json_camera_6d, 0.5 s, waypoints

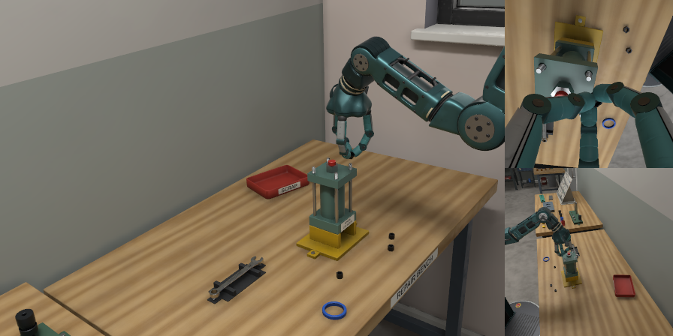R 224 -41 1251, 7 91 41, 49 32 -81, 2, tips 0 -2 147, 12 7 153, -11 6 152. Base. Camera 729, -7 -91 -41
{"arm": {"position": [0.224, -0.041, 1.251], "rotation": [0.868, -0.259, 0.424, 0.491, 0.324, -0.809], "gripper": 0.002, "thumb": [0.000, -0.002, 0.147], "index": [0.012, 0.007, 0.153], "middle": [-0.011, 0.006, 0.152]}, "base": [0.000, 0.000, 0.000]}

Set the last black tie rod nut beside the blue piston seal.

{"arm": {"position": [0.185, 0.026, 1.178], "rotation": [0.896, -0.235, 0.376, 0.438, 0.337, -0.834], "gripper": 0.004, "thumb": [0.000, -0.002, 0.147], "index": [-0.015, -0.004, 0.135], "middle": [0.014, -0.003, 0.136]}, "base": [0.000, 0.000, 0.000]}
